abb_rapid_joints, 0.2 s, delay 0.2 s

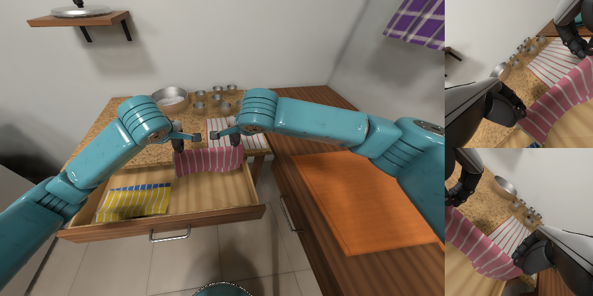R joints 92 24 -80 108 46 -88 74, 550 -39 893, 1 0 -100, 99 12 2, 0, tips 12 47 121, 20 54 125, 3 55 125. L joints 63 26 -47 121 26 -112 61, 528 136 892, 2 0 -100, -99 -12 -2, 0, tips 15 -44 122, 20 -54 125, 3 -51 123. Torso joints 203. Base. Head 0 47. Camera 193 0 1256, 68 0 -73, 0 -100 0
T_ROB_R: MoveAbsJ [91.9,24.0,-80.0,108.3,45.5,-88.0,73.7], vmax, fine, tool0;
T_ROB_R: g_MoveTo 0.0;
T_ROB_R: Set_thumb [11.8,47.1,121.0];
T_ROB_R: Set_index [19.8,54.0,124.9];
T_ROB_R: Set_middle [2.5,55.1,124.5];
T_ROB_L: MoveAbsJ [63.2,26.4,-47.0,121.2,25.9,-111.5,60.9], vmax, fine, tool0;
T_ROB_L: g_MoveTo 0.0;
T_ROB_L: Set_thumb [15.3,-44.3,122.2];
T_ROB_L: Set_index [20.3,-53.9,125.0];
T_ROB_L: Set_middle [3.5,-51.1,122.7];
Set_torso [203.0];
Set_base [0.0,0.0,0.0];
Set_head [0.0,46.9];

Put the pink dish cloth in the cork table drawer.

T_ROB_R: MoveAbsJ [87.6,27.3,-82.3,118.2,40.9,-90.7,79.7], vmax, fine, tool0;
T_ROB_R: Set_thumb [19.1,69.3,109.6];
T_ROB_R: Set_index [19.8,33.7,114.8];
T_ROB_R: Set_middle [4.3,44.5,119.3];
T_ROB_L: MoveAbsJ [58.1,27.4,-51.5,128.8,21.9,-113.6,66.5], vmax, fine, tool0;
T_ROB_L: Set_thumb [18.9,-69.6,108.8];
T_ROB_L: Set_index [19.7,-33.3,114.8];
T_ROB_L: Set_middle [4.4,-44.5,119.7];
Set_base [-0.1,0.0,0.0];
Set_head [0.0,47.1];
